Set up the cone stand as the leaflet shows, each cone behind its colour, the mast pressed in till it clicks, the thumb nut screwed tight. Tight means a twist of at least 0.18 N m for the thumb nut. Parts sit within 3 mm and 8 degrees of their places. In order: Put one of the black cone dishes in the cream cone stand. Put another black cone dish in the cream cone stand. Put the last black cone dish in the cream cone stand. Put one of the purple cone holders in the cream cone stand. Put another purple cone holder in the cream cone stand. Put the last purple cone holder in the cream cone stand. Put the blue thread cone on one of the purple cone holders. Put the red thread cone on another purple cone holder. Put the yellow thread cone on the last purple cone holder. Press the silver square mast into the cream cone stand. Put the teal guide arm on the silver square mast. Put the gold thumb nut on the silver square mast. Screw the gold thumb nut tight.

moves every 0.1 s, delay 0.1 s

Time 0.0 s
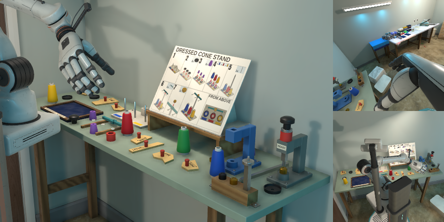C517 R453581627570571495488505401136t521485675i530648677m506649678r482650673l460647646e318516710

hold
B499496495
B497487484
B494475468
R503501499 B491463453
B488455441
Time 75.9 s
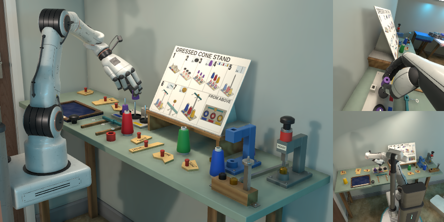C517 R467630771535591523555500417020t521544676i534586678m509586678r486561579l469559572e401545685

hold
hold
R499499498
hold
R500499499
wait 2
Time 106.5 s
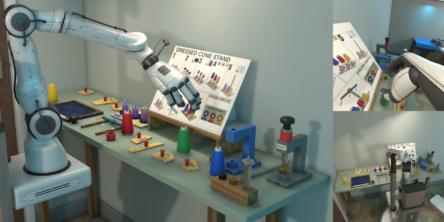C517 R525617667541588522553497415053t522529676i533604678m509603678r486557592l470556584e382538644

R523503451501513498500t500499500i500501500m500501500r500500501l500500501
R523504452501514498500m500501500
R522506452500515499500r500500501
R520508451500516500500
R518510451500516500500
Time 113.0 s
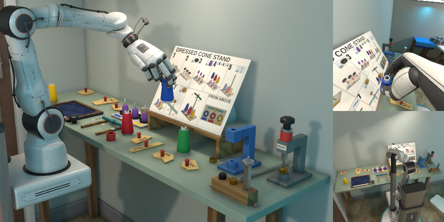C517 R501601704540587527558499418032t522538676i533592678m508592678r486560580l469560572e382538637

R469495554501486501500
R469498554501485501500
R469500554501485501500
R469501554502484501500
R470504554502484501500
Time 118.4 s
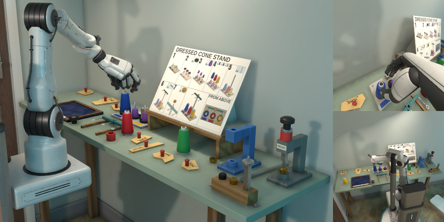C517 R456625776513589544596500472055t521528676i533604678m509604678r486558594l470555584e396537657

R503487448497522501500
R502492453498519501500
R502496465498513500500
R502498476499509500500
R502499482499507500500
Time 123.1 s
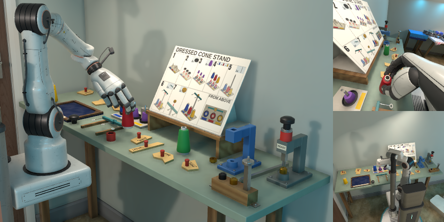C517 R462632726536590524557500418031t521540676i534593678m509593677r486559580l469559572e392537643

R507465538500480500500
R506472536500483500500
R505479529501488500500
R503487519501493499500
R502492512501495499500
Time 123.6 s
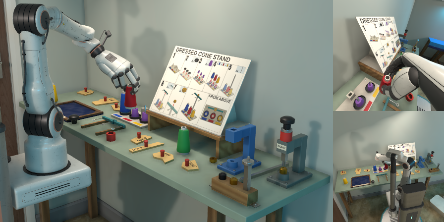C517 R464619742528590532576500435031t521540676i534593678m509593677r485561580l469560572e392537643

R502491514501494500500
R504487521501492500500
R506483532501488500500
R507481542501484500500
R506489545501483500500
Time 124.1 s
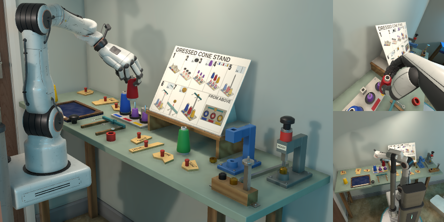C517 R465612756522590537586500448031t521540676i534593678m509593677r485561580l469560572e393537647

R506502541501485500500
R504513526501490499500
R502518510
R500512501502498500500
hold
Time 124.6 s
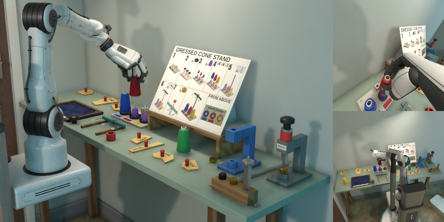C517 R467617771515590540594499465031t521540676i534593678m509593677r485561580l469560572e396537656

R500499498501500500500
hold
R499500499
R499506499499500499500
R499513499
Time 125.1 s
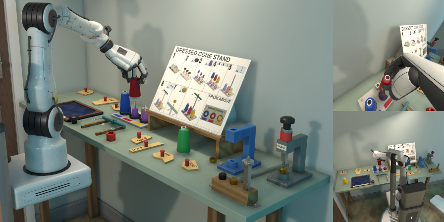C517 R467617771515590541594500465031t521540676i534593678m509593677r485561580l469560572e396537656

R499521500499500499500
R499527499
R499529499
R500528498
R500524499
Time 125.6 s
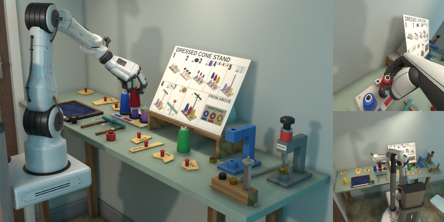C517 R466631771516590539594498466031t521540676i534593678m509593677r485561580l469560572e397538660

R500519499
R500513498
R500509498t501512497i499493498m500496499
R500504499t500504499i500498499m500499499
Rt500499500i500501500m500501500
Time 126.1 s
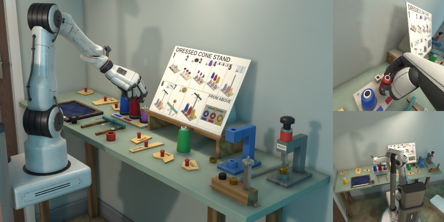C517 R466640771516590539594498466032t521540676i534593678m509593677r485561580l469560572e398538664

R500499499t500499500i500501500m500501500
Rt500498500i500502500m500502500
Rt500498500i500502500m500502500
Rt500495500i500505500m500505500r500499502l500499502
Rr500498506l500500504
Rr500498505l500498505
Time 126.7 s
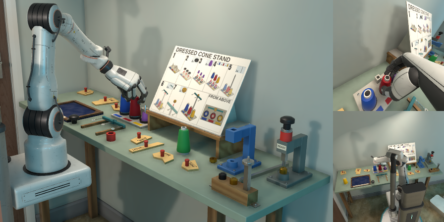C517 R466640771516590539594498466039t521536676i534597678m509597677r486560580l468559573e398538664

Rr500498509l502497508
Rl501498505
Rm500501501r500499506l500500504
Rr500500503l500500502
Rr500500502l501500502
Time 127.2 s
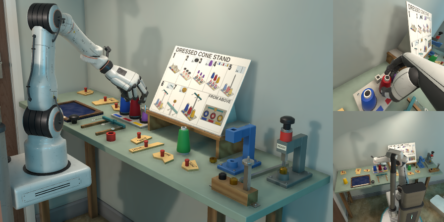C517 R466640771516590539594498466046t521533676i534600678m509601678r486557592l469557582e398538664

hold
R501498499r500500501l501499501
R500490499
R499481500t500497500i500503500m500502500l500499501
R494469503501499499500t500495500i500505500m500504500
R486463509502497499500
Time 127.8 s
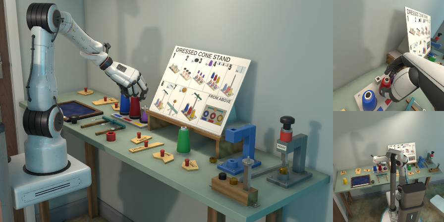C517 R466634771517590540594498466048t521532676i534601678m509602678r486557594l470555584e398538662

R472465519503494499500
R461473527504491500500
R454483532504490500500
R452490533503490500500
R450494534503490500500
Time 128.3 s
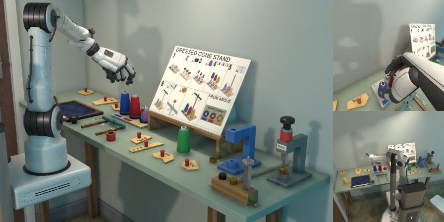C517 R447620784512588546598498478055t521528676i534605678m509605678r486557594l469555584e395537658

R450496534502490501500
R450498534501490501500
R450500534501489501500
R450500533502489501500
R450500533502490502500
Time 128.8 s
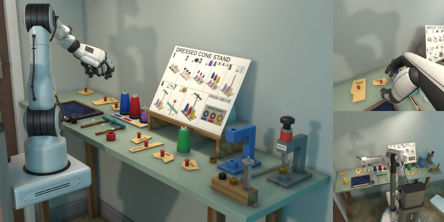C517 R417618805503587550600498498055t521528676i534605678m509605678r486557594l469555584e392539670

R450501533501490502500
R449502533501489501500
R450502533501489501500
R450503532500490501500
R450504532500490501500
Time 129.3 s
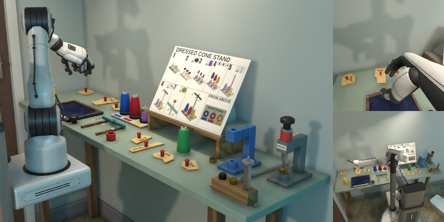C517 R392618821494587550599499514055t521528676i534605678m509605678r486557594l469555584e387543680

R449506533500489501500
R450508532500489501500
R450511530500489501500
R455516527500491500500
R464520521500492500500
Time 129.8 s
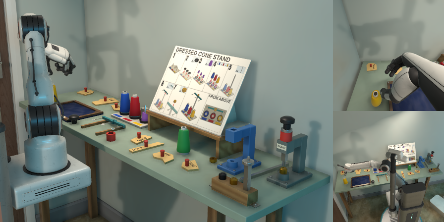C517 R362624839485588545595499532055t521528676i534605678m509605678r486557594l469555584e376554699

R479522513
R493519505
R499512500501499501500
hold
hold
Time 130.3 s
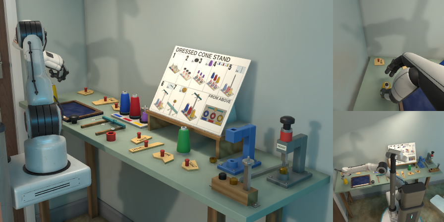C517 R356632843483588545593500537055t521528676i534605678m509605678r486557594l469555584e374558703

hold
R501507498
R501514498
R501519498
R501520498
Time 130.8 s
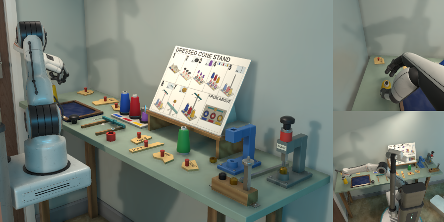C517 R356636842482588545593500537055t521528676i534605678m509605678r486557594l469555584e374558703

R501519498
R500515499
R500507499
hold
R501499499
